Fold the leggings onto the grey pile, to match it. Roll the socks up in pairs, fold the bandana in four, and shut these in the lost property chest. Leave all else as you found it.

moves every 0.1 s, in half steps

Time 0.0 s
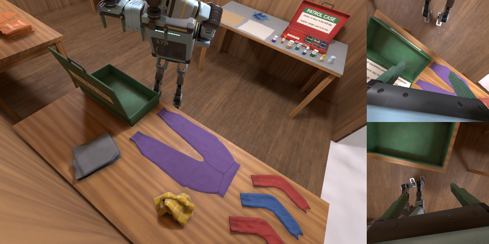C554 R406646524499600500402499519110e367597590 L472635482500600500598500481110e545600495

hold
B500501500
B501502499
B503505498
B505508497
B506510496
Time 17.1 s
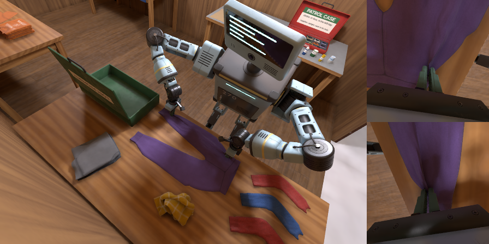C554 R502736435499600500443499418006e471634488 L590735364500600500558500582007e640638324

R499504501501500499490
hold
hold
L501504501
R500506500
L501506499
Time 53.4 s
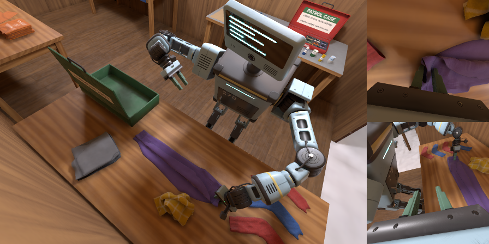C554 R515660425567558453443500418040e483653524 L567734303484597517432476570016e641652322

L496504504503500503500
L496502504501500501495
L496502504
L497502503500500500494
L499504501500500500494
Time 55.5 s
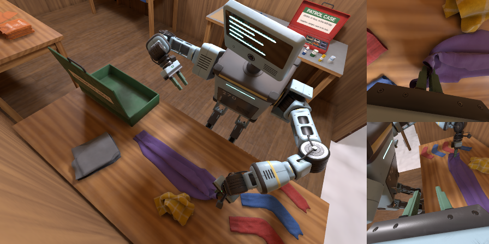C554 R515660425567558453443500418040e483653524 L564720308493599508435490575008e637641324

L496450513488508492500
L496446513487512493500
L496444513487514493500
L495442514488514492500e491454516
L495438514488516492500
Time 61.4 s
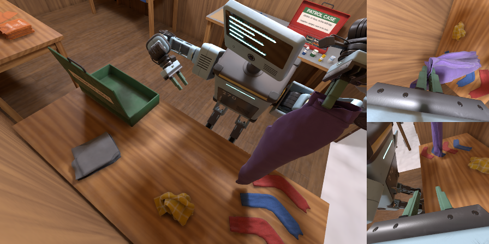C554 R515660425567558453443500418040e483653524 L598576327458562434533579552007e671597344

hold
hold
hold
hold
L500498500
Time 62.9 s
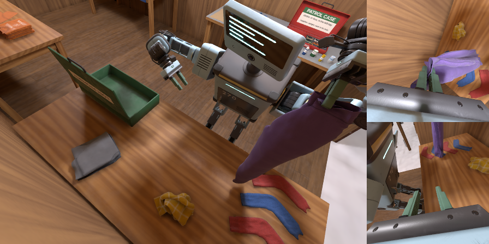C554 R515660425567558453443500418040e483653524 L598576327458562434533579552007e671597344

hold
hold
hold
hold
hold
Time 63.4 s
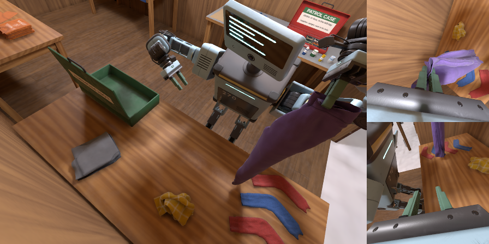C554 R515660425567558453443500418040e483653524 L598576327458562434533579552007e671597344

hold
hold
hold
hold
hold
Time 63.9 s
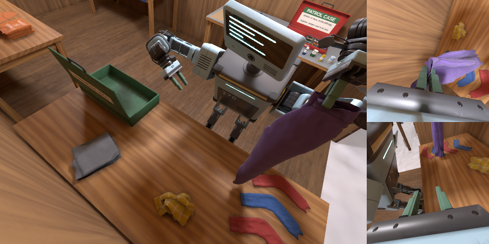C554 R515660425567558453443500418040e483653524 L598576327458562434533579552007e671597344

hold
hold
hold
hold
hold
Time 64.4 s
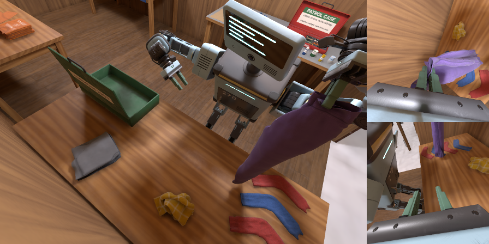C554 R515660425567558453443500418040e483653524 L598576327458562434533579552007e671597344

hold
hold
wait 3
B500498500
B501494500
B503488500
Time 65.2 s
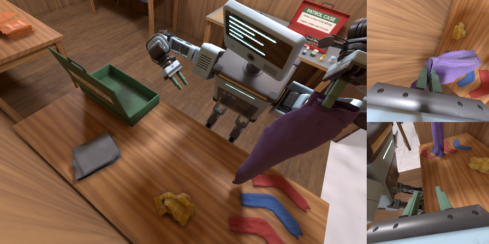C554 R514660425567558453443500418040e482653524 L597576327458562434533579552007e670597345

B504482500
B505477500
B505473500
B506469500
B507466500
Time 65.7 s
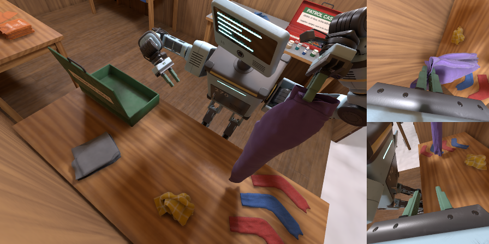C554 R502660430567558453443500418040e470653529 L585576333458562434533579552007e659597350

B507464500
B507464500
B508464500
B508465500
B507467500
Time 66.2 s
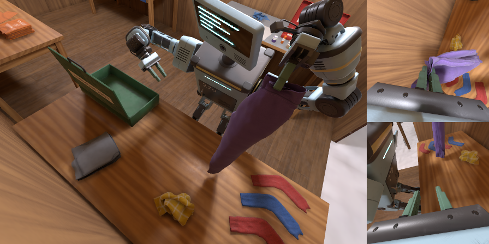C554 R484660438567558453443500418040e452653537 L567576341458562434533579552007e640597358

B506470500
B505473500
B504478500
B503483500
B503488500
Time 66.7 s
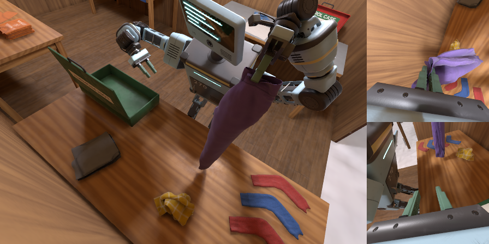C554 R471661444567557453443500418040e440653543 L554576346458562434533579552007e628597363

B502494501
hold
hold
hold
hold
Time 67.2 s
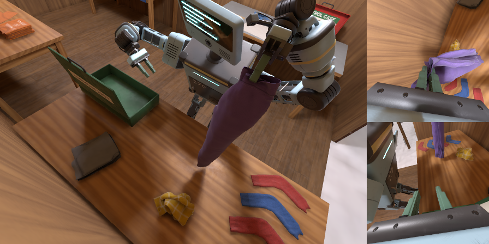C554 R470660444567558453443500418040e438653543 L554576346458562434533579552007e627597364

hold
hold
hold
hold
hold
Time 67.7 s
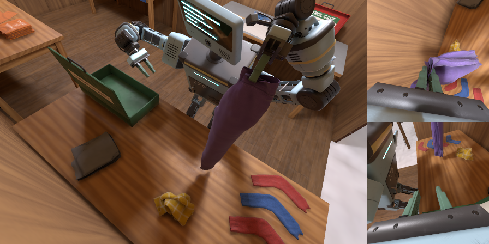C554 R470660444567558453443500418040e438653543 L553576346458562434533579552007e627597364

hold
hold
hold
hold
hold
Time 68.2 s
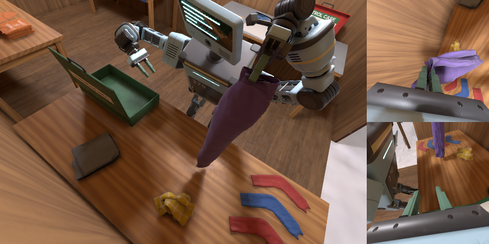C554 R470660444567558453443500418040e438653543 L553576346458562434533579552007e627597364

L487500523510496507500
L473502546522492515500
L467502559525492518500
L467504556525492518500
L468504555527490517500
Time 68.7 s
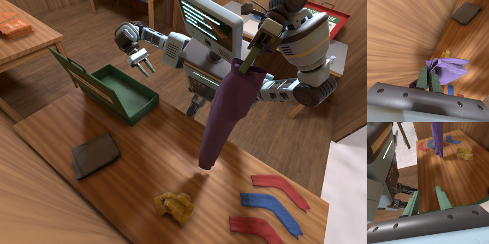C554 R470660444567558453443500418040e438653543 L547577357454567442521572566007e621594365

L466504553527490517500
L466502553525492518500
L472502545522494515500
L484500526513496509500
hold
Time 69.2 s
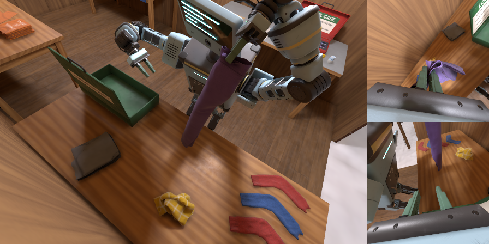C554 R470660444567558453443500418040e438653543 L539578369448571453507559581007e616592367

hold
L501500499500500500500
hold
hold
hold
